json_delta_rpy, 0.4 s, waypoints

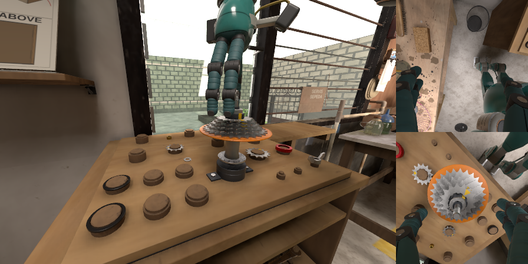R 370 -223 162, -1 2 -100, -60 80 2, 116, tips 0 -67 146, 12 65 147, -12 66 147. L 301 367 361, 0 0 -100, 0 -100 0, 126, tips 0 75 145, 12 -74 147, -12 -74 147. Base. Head -30 16. Camera 179 -47 179, 83 -48 -27, -50 -87 0

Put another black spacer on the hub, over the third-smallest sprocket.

{"right": {"position": {"x": 29.1, "y": 92.0, "z": -23.6}, "rotation": {"roll": -0.6, "pitch": -0.1, "yaw": -0.9}, "grip": 0.69, "thumb": {"thumb_x": 0.0, "thumb_y": 11.6, "thumb_z": -0.7}, "index": {"index_x": 0.0, "index_y": -18.4, "index_z": -0.1}, "middle": {"middle_x": 0.0, "middle_y": -18.4, "middle_z": -0.7}}, "left": {"position": {"x": 0.5, "y": 0.4, "z": -0.3}}, "base": {"forward": -0.1, "left": 0.0, "turn_left": 0.0}}
